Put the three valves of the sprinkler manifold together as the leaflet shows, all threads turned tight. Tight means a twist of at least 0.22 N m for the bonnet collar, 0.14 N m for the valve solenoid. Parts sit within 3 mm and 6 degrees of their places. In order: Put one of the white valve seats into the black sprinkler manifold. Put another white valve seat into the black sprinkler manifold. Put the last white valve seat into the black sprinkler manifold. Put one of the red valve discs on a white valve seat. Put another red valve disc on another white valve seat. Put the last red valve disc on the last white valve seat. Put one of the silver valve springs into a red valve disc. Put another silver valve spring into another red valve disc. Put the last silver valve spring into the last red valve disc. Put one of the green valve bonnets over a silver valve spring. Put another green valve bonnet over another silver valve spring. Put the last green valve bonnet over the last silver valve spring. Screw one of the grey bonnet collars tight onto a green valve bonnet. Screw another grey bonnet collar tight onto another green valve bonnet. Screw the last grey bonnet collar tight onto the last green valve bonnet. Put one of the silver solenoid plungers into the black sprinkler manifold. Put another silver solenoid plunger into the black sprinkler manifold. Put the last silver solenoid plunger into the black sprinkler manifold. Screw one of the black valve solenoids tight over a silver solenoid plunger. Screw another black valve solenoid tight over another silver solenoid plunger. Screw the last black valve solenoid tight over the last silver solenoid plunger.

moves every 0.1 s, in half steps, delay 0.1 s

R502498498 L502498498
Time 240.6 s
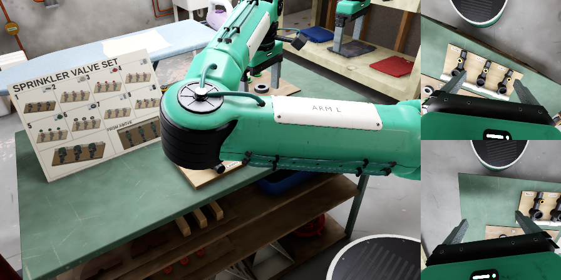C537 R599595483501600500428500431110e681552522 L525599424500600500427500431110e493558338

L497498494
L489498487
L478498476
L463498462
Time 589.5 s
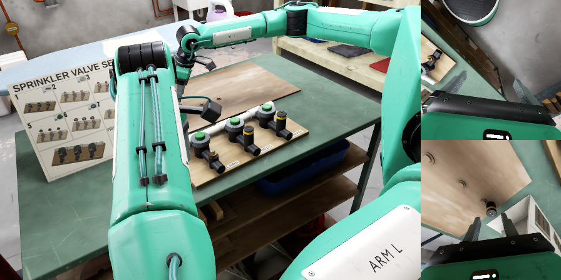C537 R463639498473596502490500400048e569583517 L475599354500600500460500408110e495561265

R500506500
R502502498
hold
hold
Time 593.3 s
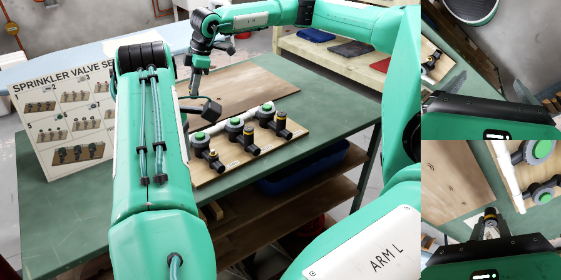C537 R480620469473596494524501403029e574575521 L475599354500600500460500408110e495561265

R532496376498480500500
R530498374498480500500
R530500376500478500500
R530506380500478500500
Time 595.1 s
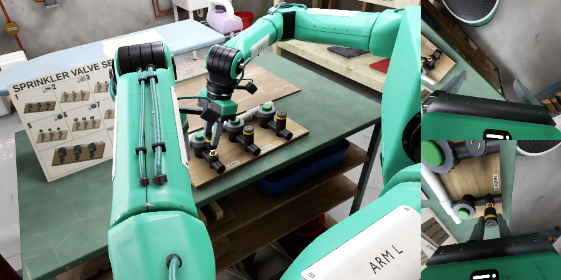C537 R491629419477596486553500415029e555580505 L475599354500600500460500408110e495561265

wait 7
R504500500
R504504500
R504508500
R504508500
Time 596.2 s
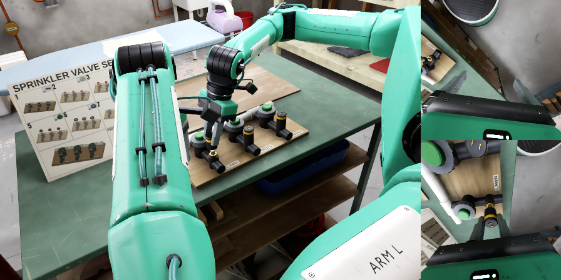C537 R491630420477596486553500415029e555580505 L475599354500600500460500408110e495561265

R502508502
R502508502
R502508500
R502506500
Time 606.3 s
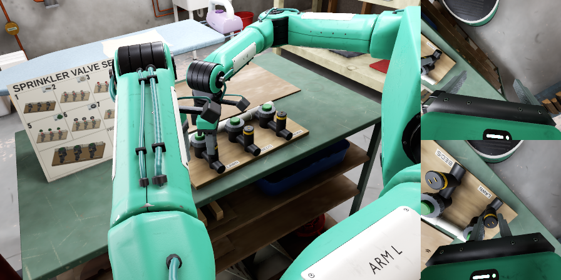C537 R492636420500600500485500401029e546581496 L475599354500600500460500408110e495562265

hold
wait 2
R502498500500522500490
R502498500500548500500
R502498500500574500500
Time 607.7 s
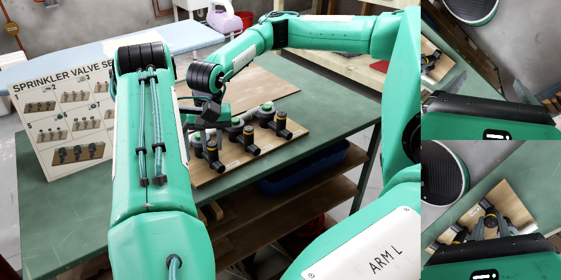C537 R492637420501600501402501519029e546583495 L475599354500600500460500408110e495562265

R502498500498604502500
R502498500498604502500
R502498500500606502500
R502498500500606502500
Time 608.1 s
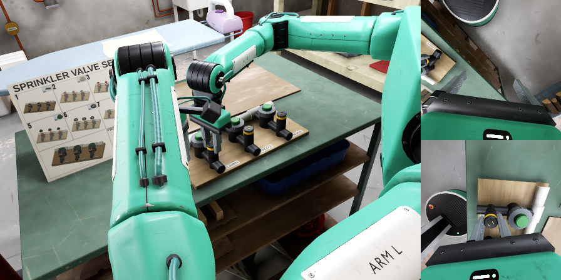C537 R492637420501600500437500578029e547584495 L475599354500600500460500408110e495562265

R500498500498604502500
R500498500500604502500
R500498500500604502500
R502498500498604502500
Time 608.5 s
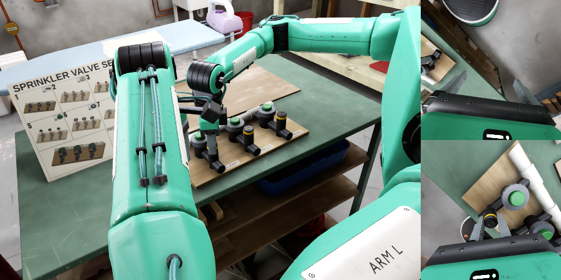C537 R492637420500600500512500599029e546586495 L475599354500600500460500408110e495562265

R502498500498604502500
R502498500498606502500
R502498500498604502500
R502498502498604502500
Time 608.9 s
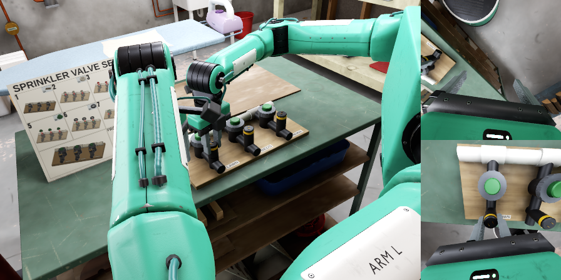C537 R492637420500600500585499553029e547589495 L474599354500600500460500408110e495562265

R502498502498600502500
R502498502500582502500
R502498502500560502510
R502498502500532502500
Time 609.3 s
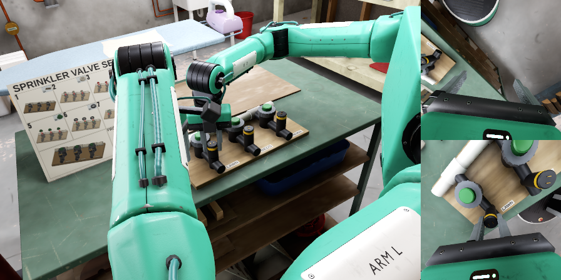C537 R492637420500600500599500488030e547591494 L475599354500600500460500408110e495562265

hold
hold
R502500500500496500500
R502500500500478500500
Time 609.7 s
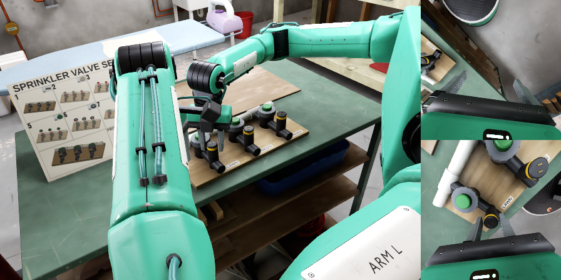C537 R492637420500600500598500479039e547591494 L475599354500600500460500408110e494562265

R502498500500454500500
R502498500500428500500
R504498500500406500500
R504498500500398500500
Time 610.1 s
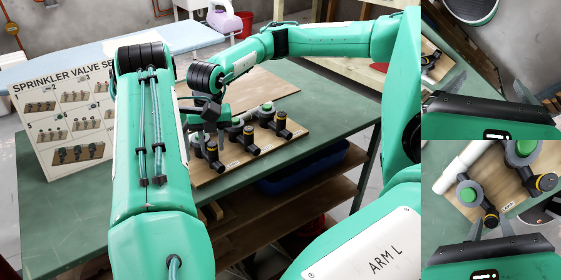C537 R492637420500600500599500513039e547590494 L475599354500600500460500408110e495562265

R502498500500396500500
R502498502500396500500
R502498502500396502500
R502498500500396502500
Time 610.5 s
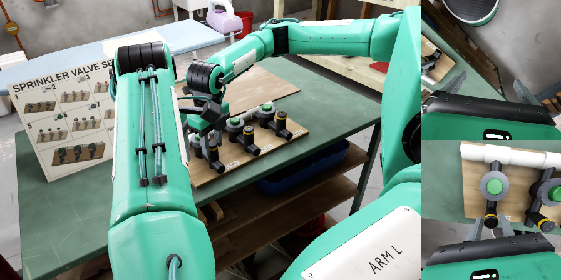C537 R492637420500600500553500585039e547588495 L475599354500600500460500408110e495562265

R502498500502396500500
R502498500502396500500
R502498500500396500500
R504498502500396500500
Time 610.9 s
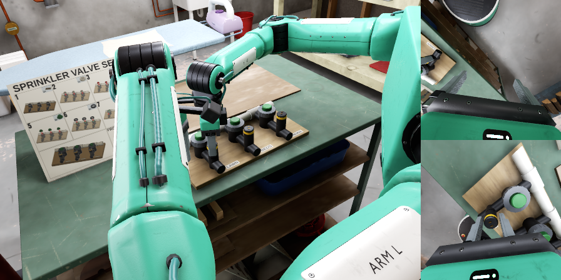C537 R492637420500600500486500599039e546586495 L475599354500600500460500408110e495562265

R502498502500396500500
R502498500500396500500
R502498500500394500500
R502498500500396500500
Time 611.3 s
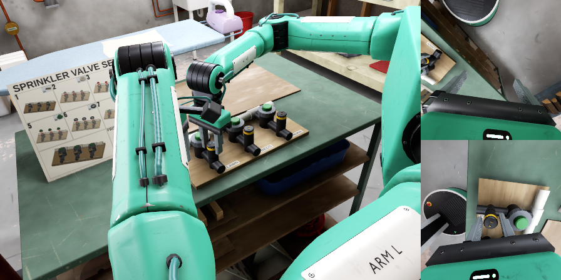C537 R492637420500600500414500551039e546584495 L475599354500600500460500408110e495562265

R502498502500396500500
R504498500500396500500
R504498500500396502500
R502498500500396502500
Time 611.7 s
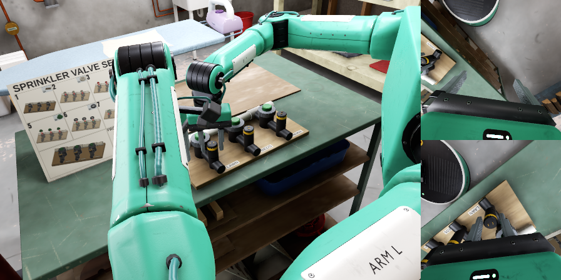C537 R492637420500600500401500484039e546583495 L475599354500600500460500408110e495562265

R502498502502396500500
R502498502502396500500
R502498500500398500500
R502498500500418500500
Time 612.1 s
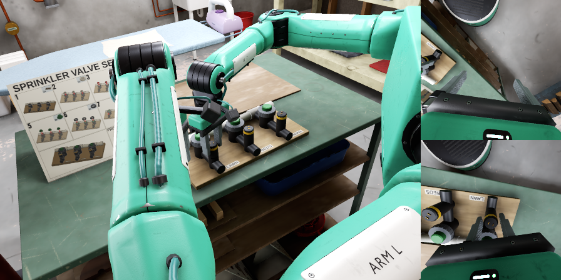C537 R492637420500600500442500418039e546581496 L475599354500600500460500408110e495562265

R502498502500442500500
R502498502500468500500
hold
hold
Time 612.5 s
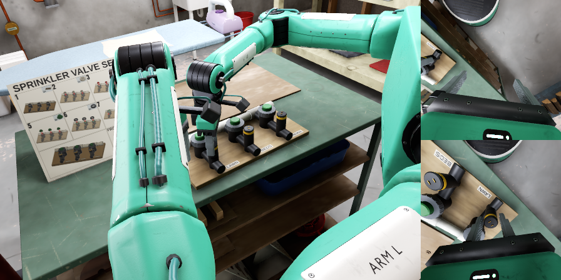C537 R492637420500600500485500401039e546581496 L475599354500600500460500408110e495562265

R504498500500500500482
hold
hold
hold
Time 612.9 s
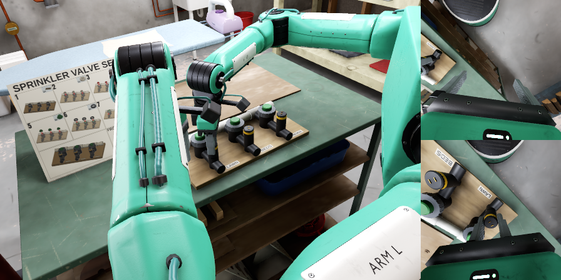C537 R492637420500600500486500401029e546581496 L475599354500600500460500408110e495562265

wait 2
R502498500500524500500
R502498500500548500500
R502498500500574500500
R502500500500594500500
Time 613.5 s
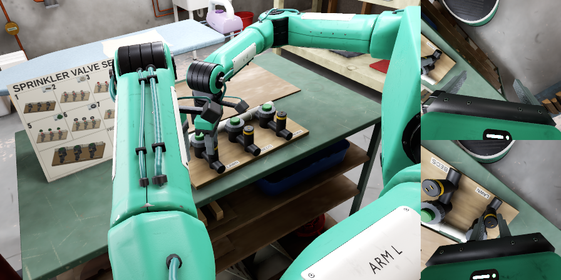C537 R492637420500600500468500405029e546581496 L475599354500600500460500408110e495562265

R502500500500602500500e500500500
R502500500498604500500
R502500500498604500500
R502498500498604502500
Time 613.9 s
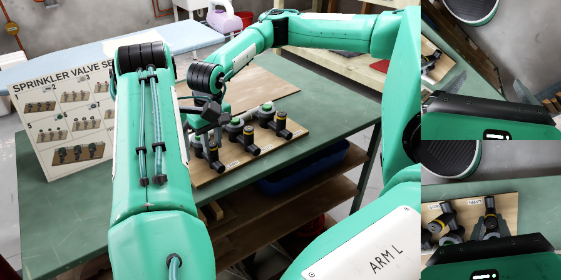C537 R492637420500600500412500452029e546581495 L475599354500600500460500408110e495561265

R502498500498604502500
R502498500498604502500
R502500500498604502500
R502500500498604502500
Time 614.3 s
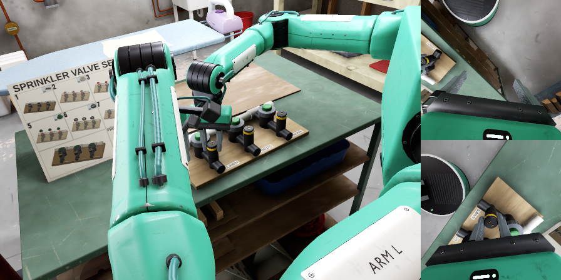C537 R492637420500600500404500529029e546583495 L475599354500600500460500408110e495561265

R502500500500604500500
R502500500500606500500
R502500500498604502500
R502500500498604502500
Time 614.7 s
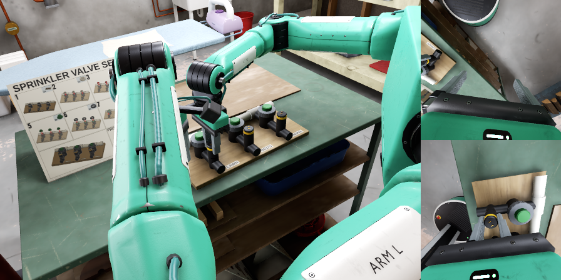C537 R492637420500600500454500589029e546585495 L475599354500600500460500408110e495561265

R502500500498604500500
R502500500498604500500
R502500500498606500500
R502500500498606500500
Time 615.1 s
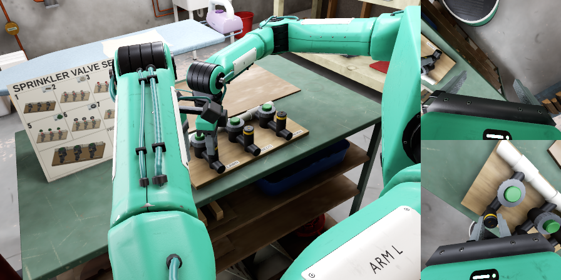C537 R492637420500600500531500595029e547587495 L475599354500600500460500408110e495561265

R502500500498604502500
R502500500498604502500
R502500500498604502500
R502500500498600502500
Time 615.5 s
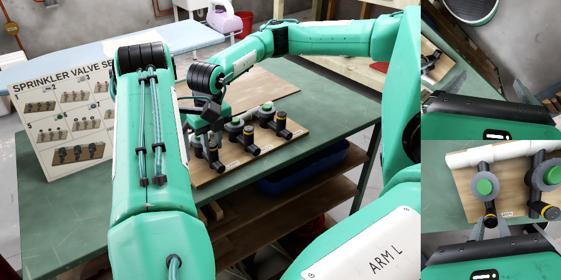C537 R492637420500600500590499544029e547589495 L475599354500600500460500408110e495561265

R502500500498582502500
R502498500498560502510
R502498500500532502500
hold
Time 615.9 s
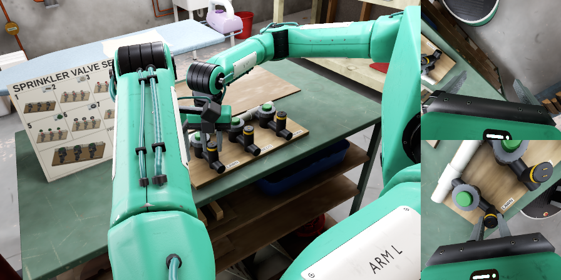C537 R492637420500600500599500483030e547592494 L475599354500600500460500408110e495561265

hold
R502498502498496500500
R502500502500478500500
R502500500500454500500
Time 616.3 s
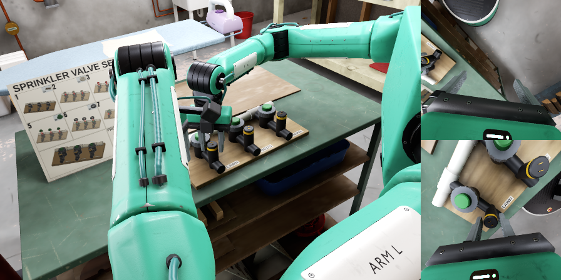C537 R492637420500600500598500482039e547592494 L475599354500600500460500408110e495561265

R502498500500426500500
R502498502500406500500
R504498500500398500500
R504496500502396500500
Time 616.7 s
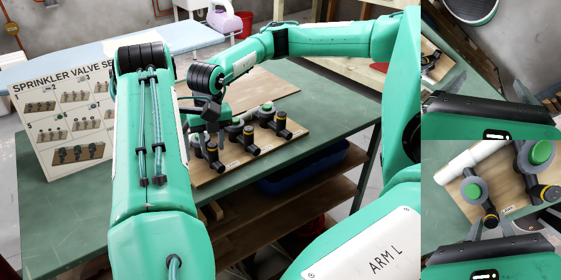C537 R492637420500600500595500531039e547590495 L475599354500600500460500408110e495561265

R502496500502396502500
R502498500500396500500
R502498502500396500500
R502498502500396500500
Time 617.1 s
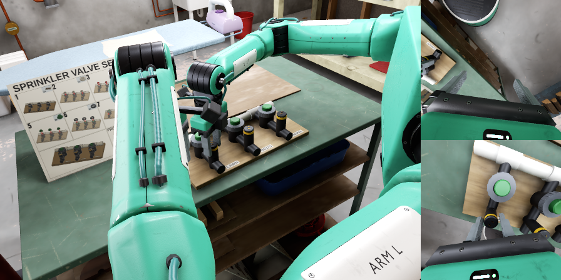C537 R492637420500600500544500590039e547588495 L475599354500600500460500408110e495561265

R502498500500396500500
R502498500500396500500
R502500500500396500500
R502498502500396502500
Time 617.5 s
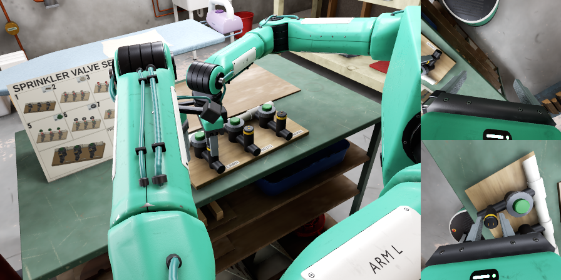C537 R492637420500600500467500594039e546586495 L475599354500600500460500408110e495561265

R502498502500396502500
R504498500502396500500
R504498500502396500500
R502498500500396500500
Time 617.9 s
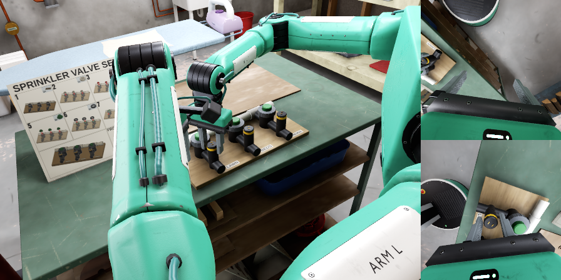C537 R492637420500600500409500542039e546584495 L475599354500600500460500408110e495561265

R502498502500396500500
R502498502500396500500
R502498500500396500500
R502498500502396500500
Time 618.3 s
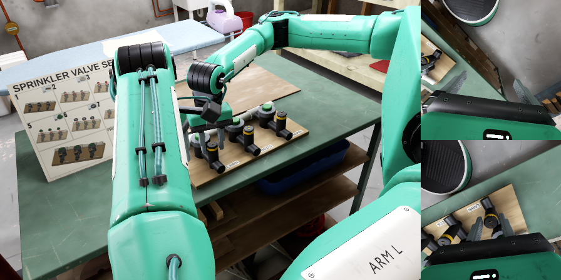C537 R492637420500600500406500465039e547582496 L475599354500600500460500408110e495561265

R502498500502396500500
R502498500500400500500
R502498502500418500500
R504498502500442500500
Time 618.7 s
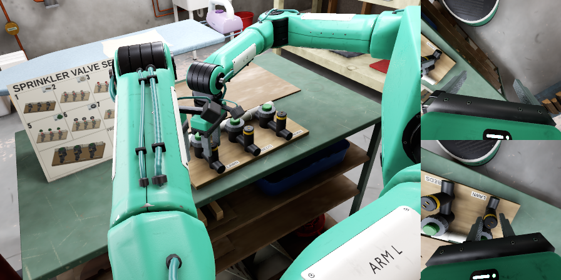C537 R492637420500600500466500406039e546581496 L475599354500600500460500408110e495561265

R504498500500468500500
hold
hold
R502498502500500500482
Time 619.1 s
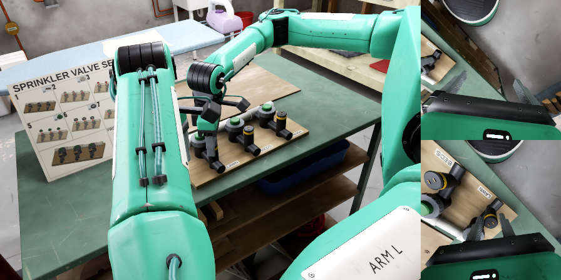C537 R492637420500600500486500401039e546581496 L475599354500600500460500408110e495561265

hold
hold
hold
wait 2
R502500500500522500490
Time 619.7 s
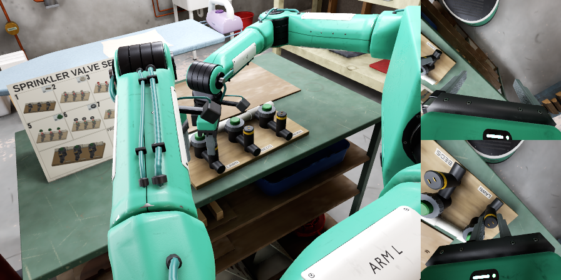C537 R492637420500600500486500401029e546581496 L475599354500600500460500408110e495561265

R502500500500548500500
R502500500500572500500
R502500500500590500500
R502500500500598502500e500500500
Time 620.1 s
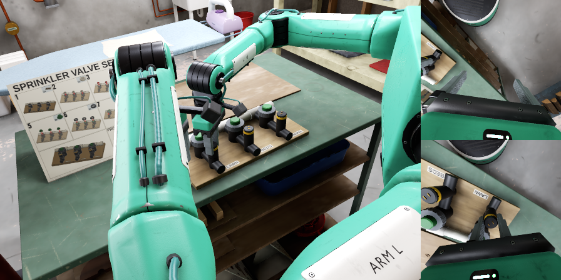C537 R492637420500600500446500416029e546582495 L475599354500600500460500408110e495561265

R502500500498600502500
R502500500498602500500
R502500500498602502500
R502500500498600502500
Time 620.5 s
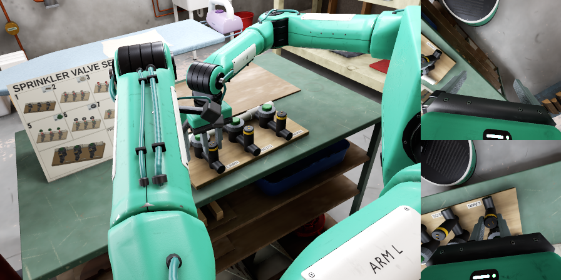C537 R492637420500600500406501467029e546582495 L475599354500600500460500408110e495561265

R502500500498600502500
R502500500498602502500
R502500500498602502500
R502500500498600502500
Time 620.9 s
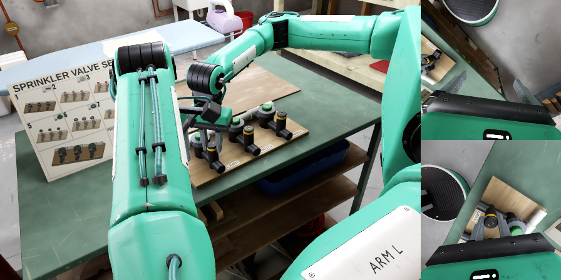C537 R492637420500600500409500542029e546583495 L475599354500600500460500408110e495561265

R502500500500600502500
R502500500500600500500
R502500500498602502500
R502500500498602502500
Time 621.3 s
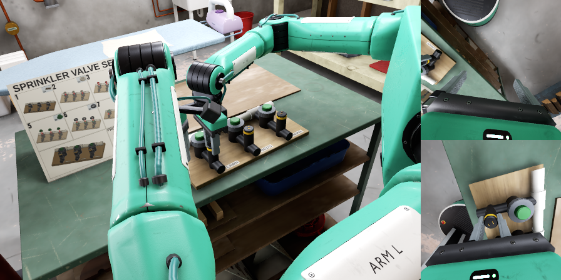C537 R492637420500600500464500593029e546585495 L475599354500600500460500408110e495561265

R502500500498600500500
R502500500498600500500
R502500500498598500500
R502500500498580500500
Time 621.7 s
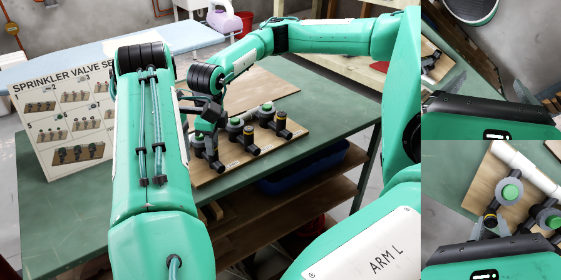C537 R492637420500600501539499592029e547587495 L475599354500600500460500408110e495561265

R502500500498560502500
R502500500498544502500
R502500500498536502500
R502500500500534502500
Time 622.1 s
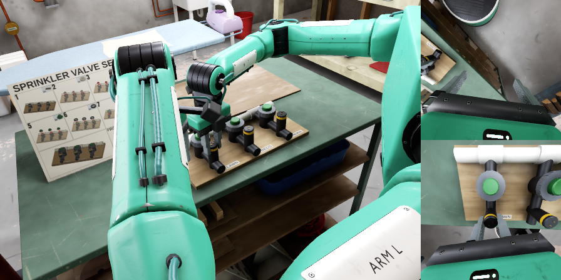C537 R492637420500600500577499563029e547589495 L475599354500600500460500408110e495561265

R502500500500534502500
R502500500498534500500
R502500502498532500500e500500500
R502498502500524500500
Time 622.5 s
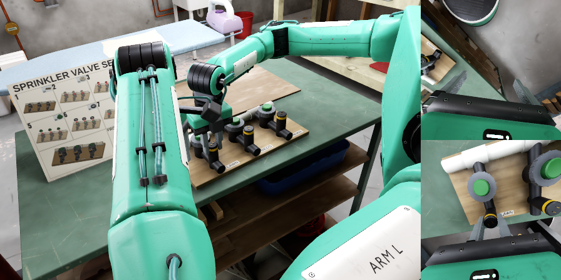C537 R492638420500600500591500542029e547590495 L475599354500600500460500408110e495561265

R502498500500516500500
R502498500500514502500
R502498500500514502500
R502498500500514500500
